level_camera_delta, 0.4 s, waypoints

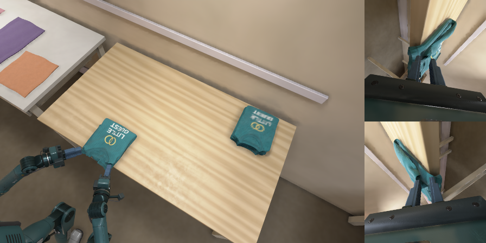R -331 1019 262, -4 39 92, -20 90 -39, 20. L -494 1012 350, 82 36 44, 20 -91 37, 20. Base. Camera 1844, 3 89 46, 100 -3 0

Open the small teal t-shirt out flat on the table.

R489497464 L475497470 B500500500
